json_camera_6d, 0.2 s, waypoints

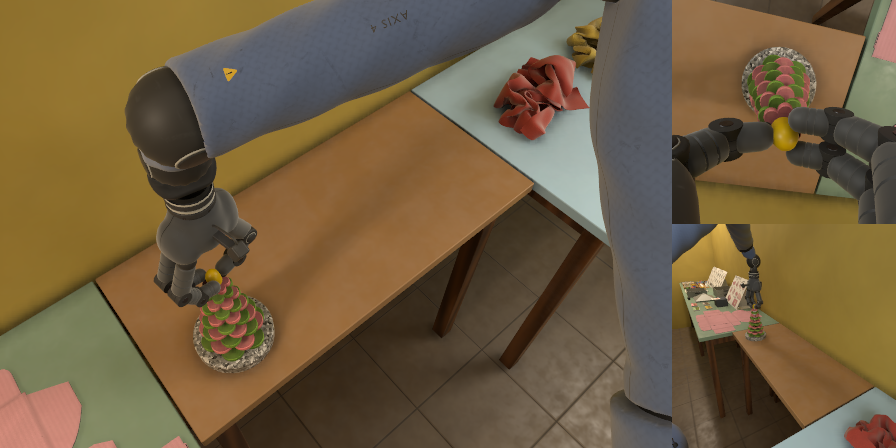R -178 81 790, -3 61 79, -68 57 -46, 9, tips 0 -19 158, 15 13 160, -15 13 160. Base. Camera 893, 0 -58 -82
{"arm": {"position": [-0.178, 0.081, 0.790], "rotation": [0.735, 0.550, -0.397, -0.678, 0.573, -0.461], "gripper": 0.009, "thumb": [0.000, -0.019, 0.158], "index": [0.015, 0.013, 0.160], "middle": [-0.015, 0.013, 0.160]}, "base": [0.000, 0.000, 0.000]}

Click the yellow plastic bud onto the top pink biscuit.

{"arm": {"position": [-0.178, 0.085, 0.796], "rotation": [0.735, 0.548, -0.398, -0.677, 0.573, -0.461], "gripper": 0.000, "thumb": [0.000, -0.009, 0.152], "index": [0.015, 0.003, 0.155], "middle": [-0.015, 0.002, 0.153]}, "base": [0.000, 0.000, 0.000]}
